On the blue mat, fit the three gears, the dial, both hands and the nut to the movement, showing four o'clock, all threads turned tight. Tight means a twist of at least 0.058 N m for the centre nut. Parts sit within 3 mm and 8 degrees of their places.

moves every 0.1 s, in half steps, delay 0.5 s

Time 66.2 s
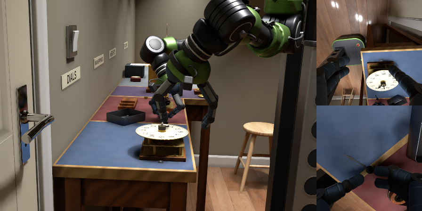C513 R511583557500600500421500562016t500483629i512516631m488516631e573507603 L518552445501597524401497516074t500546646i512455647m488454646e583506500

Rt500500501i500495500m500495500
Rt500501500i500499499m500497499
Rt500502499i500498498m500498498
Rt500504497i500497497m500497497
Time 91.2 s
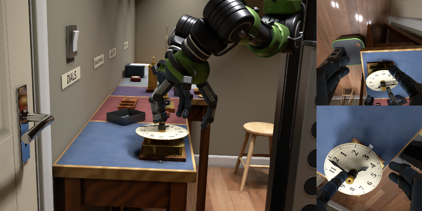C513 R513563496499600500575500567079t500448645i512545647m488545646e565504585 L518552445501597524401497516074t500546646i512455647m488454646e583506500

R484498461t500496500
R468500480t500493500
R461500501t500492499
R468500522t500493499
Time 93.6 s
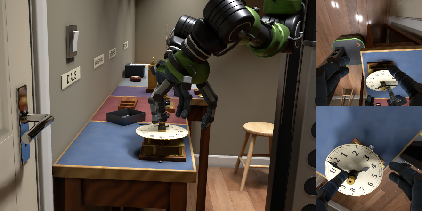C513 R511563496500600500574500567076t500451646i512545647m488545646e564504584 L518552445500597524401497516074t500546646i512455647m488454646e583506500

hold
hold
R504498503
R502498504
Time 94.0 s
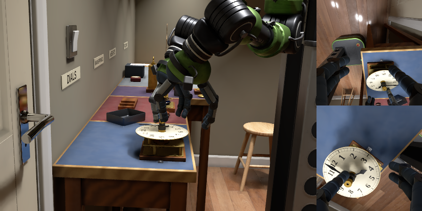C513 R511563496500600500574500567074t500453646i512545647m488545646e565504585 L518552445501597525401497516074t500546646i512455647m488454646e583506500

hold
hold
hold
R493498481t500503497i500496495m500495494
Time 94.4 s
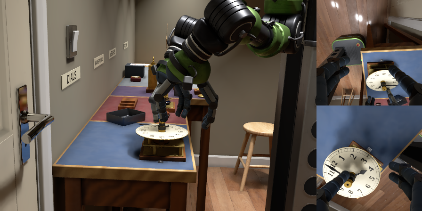C513 R511563497500600500574500567074t500454646i512545647m488545646e565504585 L518552445500597525401497516074t500546646i512455647m488454646e583506500

R485498459t500512486i500488485m500487484
R477498442t500512484i500488485m500488485
R477500442t500511488i500489490m500489491
R485504459t500511494i500490496m500490497
R493508481t500511498i500490499m500489499
R501512497t500506499i500494499m500494499
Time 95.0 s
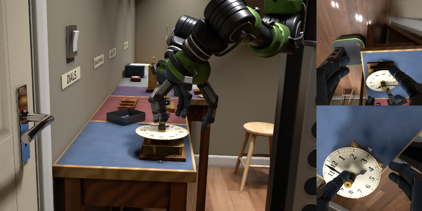C513 R511563495500600500574500567068t500456644i512541644m488541643e563504582 L518552445501597525401497516074t500546646i512455647m488454646e583506500

R502514504t500505500i500495500m500495500
R502512504t500505500i500495500m500495500
Ri500495500m500495500
Rt500505500i500495500m500495500
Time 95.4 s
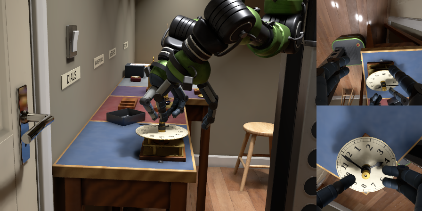C513 R507564485500600500574500567034t500473629i512525631m488524631e559501574 L518552445501597525401497516074t500546646i512455647m488454646e583506500

R503500501t500505500i500495500m500495500
Rt500505500i500495500m500495500
Rt500505500i500495500m500495500
Rt500499500i500495500m500495500
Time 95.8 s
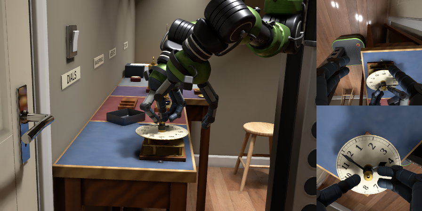C513 R507566486500600500574500567023t500479629i512520631m488519631e559501574 L519552445500597524401497516074t500546646i512455647m488454646e583506500

Rt500499500i500495500m500495500
Ri500495500m500495500
Ri500495500m500495500
Ri500499500m500500499
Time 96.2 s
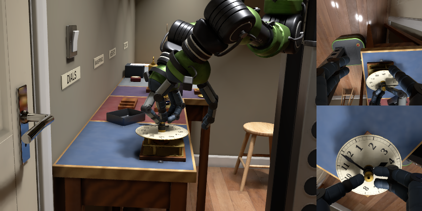C513 R507566485500600500574500567012t500484630i512514631m488513631e559501574 L518552445501597525401497516074t500546646i512455647m488454646e583506500

Rt500506497i500497498m500498498
Rt500511494i500494496m500495496
Rt500514491i500491494m500492495
Rt500512492
R504498503498508501500t500511493i500490494m500493496
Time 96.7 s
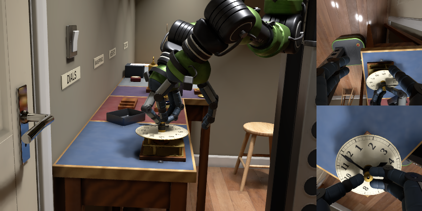C513 R507566486500600500574500567007t500483630i512508631m488507630e559501574 L518552445500597525401497516074t500546646i512455647m488454646e583506500

R504498503498528501500t500510495
R504498503500548500500
R504502503502560499500t500506499i500488491m500497500
R504502503500564500500i500487490m500499501
R504502505500564500500
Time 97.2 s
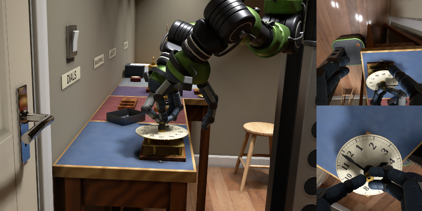C513 R507566485500600500575500566002t500487626i512508631m488505629e559501574 L518552445501597525401497516074t500546646i512455647m488454646e583506500

R504502505500564500500
R504502503502564499500
R504502503502564499500
R505502502502564499500t500506499i500486489m500500502
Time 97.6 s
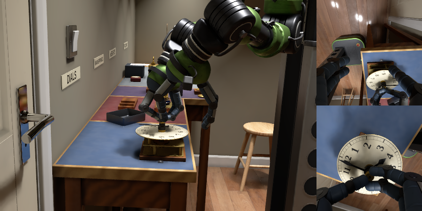C513 R506566485499600499594501535000t500490625i512508632m488500626e559499570 L518552445501597525401497516074t500546646i512455647m488454646e583506500

R505502502500564500500
R505502502500564500500
R505502502502554499500i500485488m500500502
R505502502502534499500
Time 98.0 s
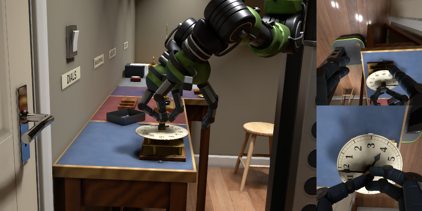C513 R506566485499600499600501502000t500490625i512508632m488500626e558497565 L518552445501597525401497516074t500546646i512455647m488454646e583506500

hold
Ri500484486
hold
hold
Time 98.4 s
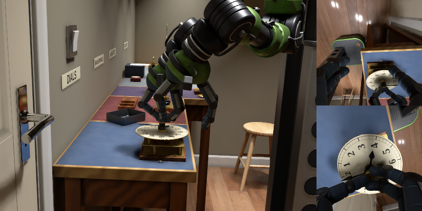C513 R506566485499600499594501466000t500490626i512508632m488499627e556493558 L518552445501597524401497516074t500546646i512455647m488454646e583506500

R505500502t500503499i500490492
R505496502t500501500i500499499m500500501
R505488502t500499500i500501500m500501500
R505484502t500497500i500503500m500503500
R504484503t500496500i500504499m500505500
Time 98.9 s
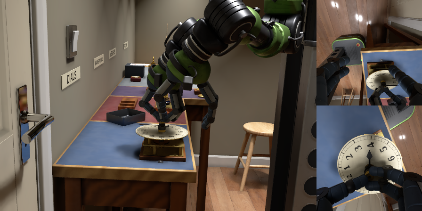C513 R506566485499600500592501460000t500490626i512508633m488499627e555492557 L518552445501597524401497516074t500546646i512455647m488454646e583506500

Rt500492501i500510499m500512501
Rt500492502i500509498m500516502
Rt500496502m500514503
hold
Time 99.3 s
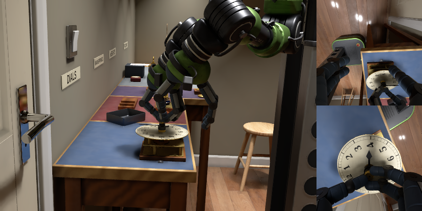C513 R507564485499600500592501460001t500488626i512510633m488501627e556492557 L518552445501597525401497516074t500546646i512455647m488454646e583506500

Rt500500502i500501500
R503498501m500502501
R503498501t500499501
hold
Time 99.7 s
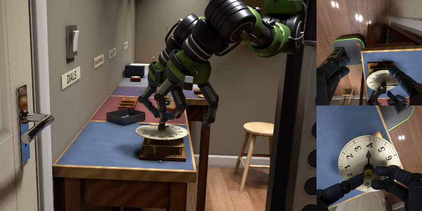C513 R507564485499600500592501460020t500480628i512519631m488516629e556492557 L518552445501597525401497516074t500546646i512455647m488454646e583506500

hold
R501508502
R503516501t500505499i500495499m500496500
R504516503m500495500
R504510503t500505500i500495500m500495500
Rt500500501i500495500m500495500
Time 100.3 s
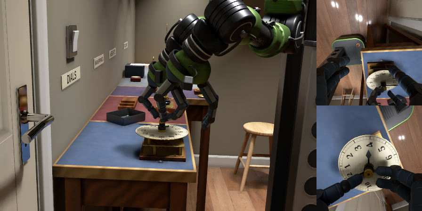C513 R507564485499600500592501460022t500480630i512520631m488519630e555492557 L518552445500597525401497516074t500546646i512455647m488454646e583506500

Rt500499500i500495500m500495500
Ri500495500m500495500
Ri500495500m500495500
Ri500495500m500495500
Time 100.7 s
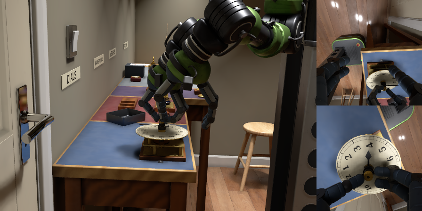C513 R507566485499600500592501460013t500484630i512515631m488514630e555492556 L518552445501597525401497516074t500546646i512455647m488454646e583506500

R501498502i500495500m500495500
Rt500503499i500499499m500499499
Rt500508496i500496497m500497497
Rt500512493i500493495m500494495
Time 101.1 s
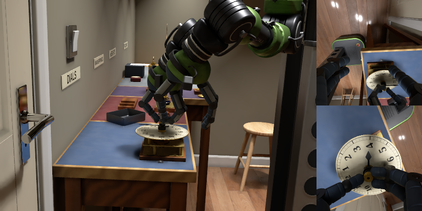C513 R507566485499600500592500460009t500482630i512509631m488508631e555492556 L518552445500597525401497516074t500546646i512455647m488454646e583506500

Rt500512492i500491494m500492495
R502498504t500508496i500493496m500494497
Rt500506497
hold
Rt500506498
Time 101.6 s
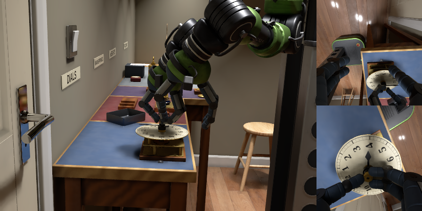C513 R507566485499600500592501460004t500485628i512507630m488506630e555492556 L518552445501597525401497516074t500546646i512455647m488454646e583506500

Ri500492495
Rt500508496i500491494m500494496
R502498504500510500500t500506497i500493495m500495497
R501498502500530500500i500492495
R501498502500546500500t500508496i500491494m500494496
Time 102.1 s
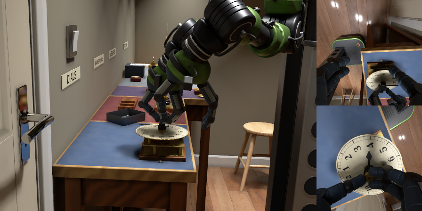C513 R506566485499600500592501460003t500486628i512507631m488505630e555492556 L518552445500597525401497516074t500546646i512455647m488454646e583506500

R501498502500556500500t500507497i500492495m500494497
R501498502500558500500t500506498m500495497
R501498502500558500500
R501498502500546500500
R501498502500528500500t500507497
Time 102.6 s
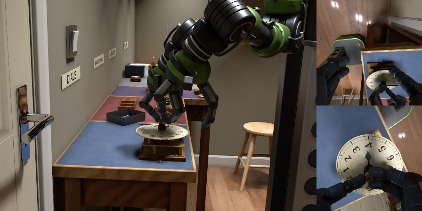C513 R506566485499600500583501444003t500486627i512507630m488505630e554490554 L519552445500597525401497516074t500546646i512455647m488454646e583506500

Rt500509494m500493496
Rt500510494i500491495
Rm500492495
Ri500491494
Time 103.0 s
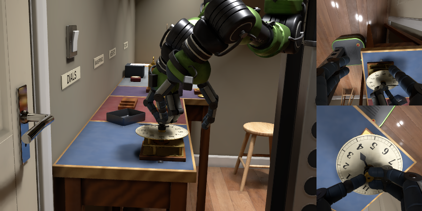C513 R506566485499600500561501421003t500486628i512507630m488505630e550484547 L518552445500597525401497516074t500546646i512455647m488454646e583506500

R503498501t500506497i500493495m500494496
Rt500503500i500493495m500498499
R503500501i500492494m500502502
Rt500504499i500491494m500502503
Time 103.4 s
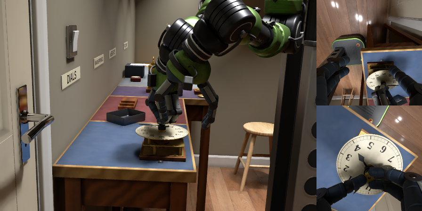C513 R506566485499600500559501419001t500488626i512507631m488505630e550483546 L518552445500597525401497516074t500546646i512455647m488454646e583506500

hold
Rt500505498m500500502
Rt500502499i500496497m500500501
Rt500499500i500501500m500501500
Rt500498500i500502500m500502500
Rt500497500i500503500m500504500
Rt500496500i500504499m500505500
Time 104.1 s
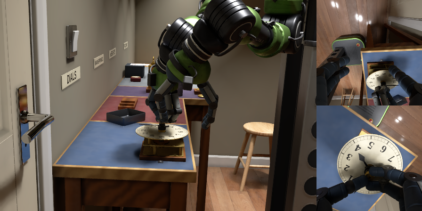C513 R506566485499600500559501419000t500490625i512508632m488501626e550483546 L518552445500597525401497516074t500546646i512455647m488454646e583506500

Rt500490503i500511499m500515503
Rt500487504i500509499m500519504
Rt500490504i500505499m500517504
Rt500498502m500507502
Rt500504501m500500501
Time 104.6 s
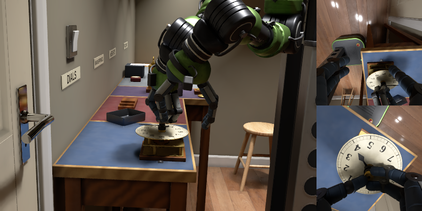C513 R506566485499600500559501419003t500487625i512512632m488503626e550483546 L518552445500597525401497516074t500546646i512455647m488454646e583506500

hold
hold
hold
hold
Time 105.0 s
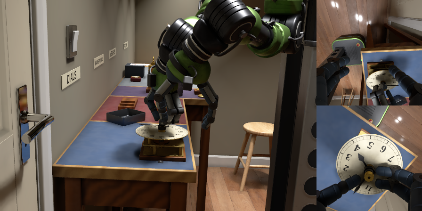C513 R506566485500600500559500419027t500476629i512519631m488521630e550483546 L518552445500597525401497516074t500546646i512455647m488454646e583506500

hold
hold
hold
hold
R504498503
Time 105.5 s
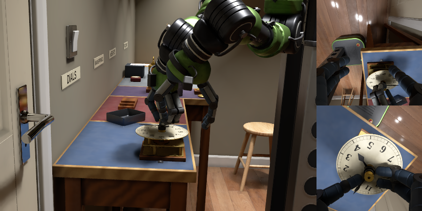C513 R506566485500600500559500419022t500480629i512519631m488519630e550483546 L518552445500597525401497516074t500546646i512455647m488454646e583506500

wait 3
R504498503500488500500
R504496503500478500500t500504500i500496500m500496500
R504498503500480500500t500505500i500495500m500495500
R501498502t500505500i500495500m500495500
Rt500505500i500495500m500495500
Rt500499500i500495500m500495500
R503500501i500495500m500495500
Ri500495500m500495500
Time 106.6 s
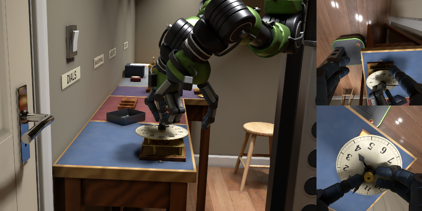C513 R507566485500600500565500424018t500482629i512517631m488517631e551485548 L518552445501597525401497516074t500546646i512455647m488454646e583506500

Ri500495500m500495500
Ri500495500m500495500
Rt500503498i500499499m500499499
Rt500509495i500496497m500497497
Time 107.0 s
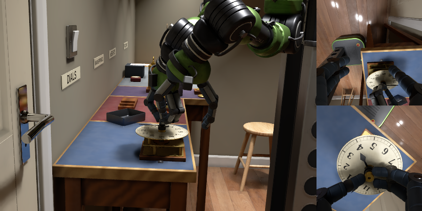C513 R506566485500600500567500426010t500484630i512511631m488511631e551485548 L518552445501597525401497516074t500546646i512455647m488454646e583506500

Rt500513492i500493494m500494494
Rt500511494i500493495m500493495
Rt500507496i500495496m500494496
Rt500507496i500494496m500493496
Rt500506498i500495497m500494497
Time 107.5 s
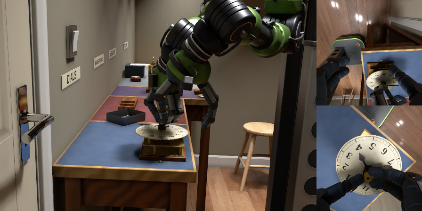C513 R507566485500600500567500426006t500483629i512507631m488507631e551485548 L519552445500597525401496516074t500546646i512455647m488454646e583506500

R503496501500516500500t500507496i500494496m500493496
R503496501500536500500t500509495i500493495
R503496501500550500500m500492495
R503496501500556500500t500510495i500492496m500491495
R503496501500558500500
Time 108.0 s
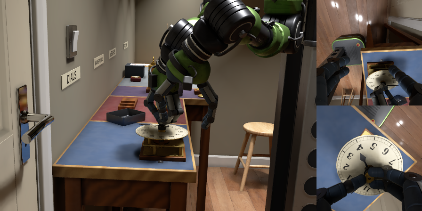C513 R506567485500600500567500425003t500486628i512507630m488507630e551485548 L518552445501597525401497516074t500546646i512455647m488454646e583506500

R503496501500556500500
R503494501501542502500
hold
hold
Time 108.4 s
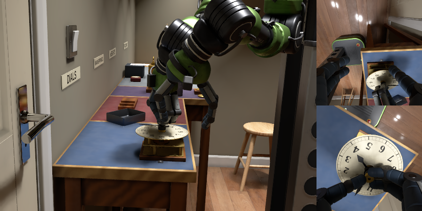C513 R506567485500600500547500411002t500486628i512506629m488506630e548480544 L518552445501597525401497516074t500546646i512455647m488454646e583506500

hold
hold
R503496501t500506497i500496497m500495497
Rt500501500i500499500m500499500
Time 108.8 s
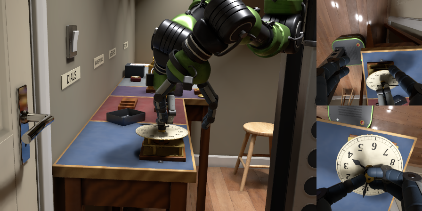C513 R506567485499600500521501402002t500486628i512505630m488506630e544474539 L518552445501597525401497516074t500546646i512455647m488454646e583506500

Rt500499500i500501500m500501500
Rt500498500i500503500m500503500
Rt500497499i500504499m500504499
Rt500493500i500511500m500511500
Rt500492500i500513500m500510500
R502498504t500495500i500509500
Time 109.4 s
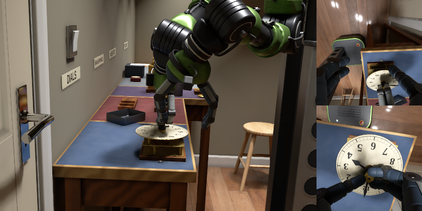C513 R507566485499600501521501402006t500484629i512506631m488508631e544474539 L519552445500597525401497516074t500546646i512455647m488454646e583506500

Rt500501500i500504500
Rt500504500
Rt500503501
hold
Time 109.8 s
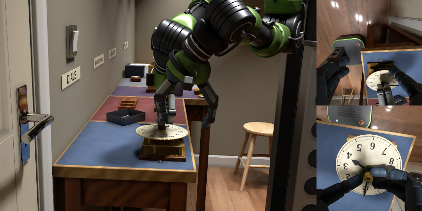C513 R506566485499600500521501402020t500478629i512515630m488516630e544473538 L518552445501597525401497516074t500546646i512455647m488454646e583506500

hold
hold
R502494504
R502492504
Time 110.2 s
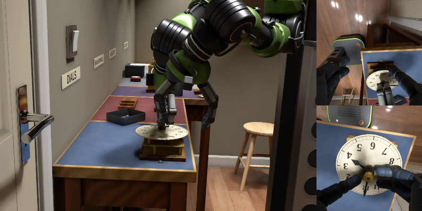C513 R506566485499600501521501402022t500480630i512519630m488519630e544473538 L518552445501597525401497516074t500546646i512455647m488454646e583506500

R502486504
R503482501498498501500t500496500i500504500m500504500
R504470503493492503500t500487500i500513500m500513500
R505460506486484507500t500482508i500517507m500517507
R507452510483480510500i500513507
R518442520483470515500i500509507m500509507
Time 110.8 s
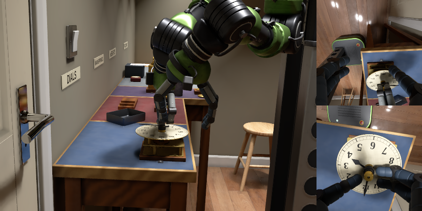C513 R506565485499600500521501402022t500480630i512519630m488519630e544474539 L518552445501597525401497516074t500546646i512455647m488454646e583506500

R532432534485458520500m500504503
R546424549487448524500
R561422568489442523500
R578426585492440520500
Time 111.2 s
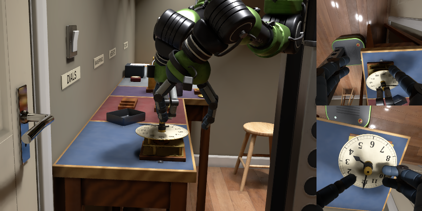C513 R507558485496600492530494405056t500462637i512536637m488536637e549485549 L518552445501597525401497516074t500546646i512455647m488454646e583506500

R580444588495448513500
R570462577497458508500
R545482552497474504500
R523492525
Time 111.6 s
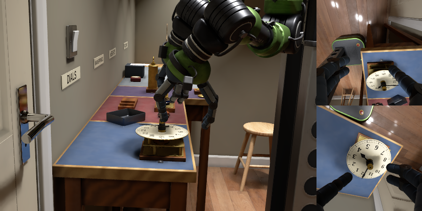C513 R513547492487598483555492417060t500461638i512539639m488538639e561498568 L518552445500597525401497516074t500546646i512455647m488454646e583506500

R508498507500496500500
hold
hold
R502500504
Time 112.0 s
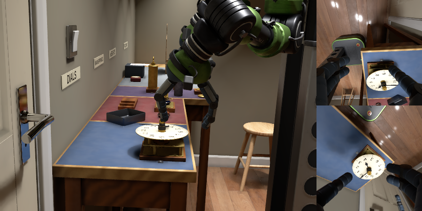C513 R525539505487596476576494435060t500461638i512539639m488538639e570505587 L519551445500597524401496516074t500546646i512455647m488454646e583506500

hold
hold
R502500504
hold
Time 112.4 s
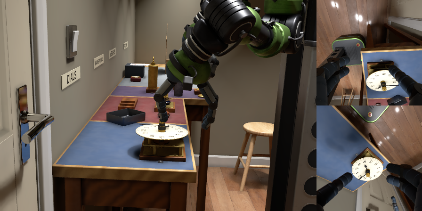C513 R526539506487596476577494436060t500461638i512539639m488538639e570505588 L518552445501597525401497516074t500546646i512455647m488454646e583506500

hold
hold
hold
hold
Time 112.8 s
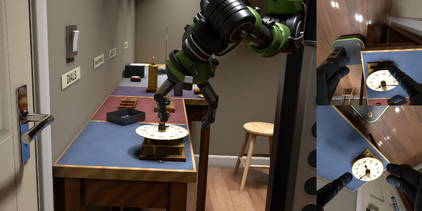C513 R526539506487596476577494436060t500461638i512539639m488538639e570505589 L518552445500597525401497516074t500546646i512455647m488454646e583506500

hold
hold
hold
hold
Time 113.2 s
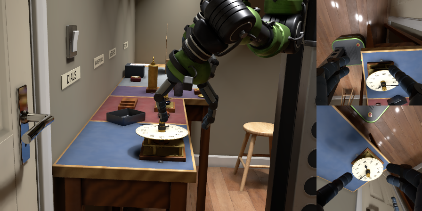C513 R526539506487596476577494436060t500461638i512539639m488538639e570505589 L518552445500597525401497516074t500546646i512455647m488454646e583506500

hold
hold
hold
hold
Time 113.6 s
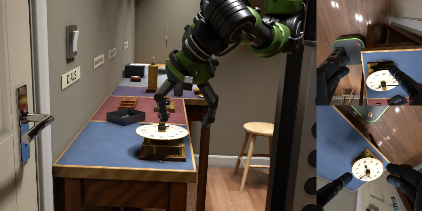C513 R526539506487596476577494436060t500461638i512539639m488538639e570505589 L518552445500597525401497516074t500546646i512455647m488454646e583506500

done
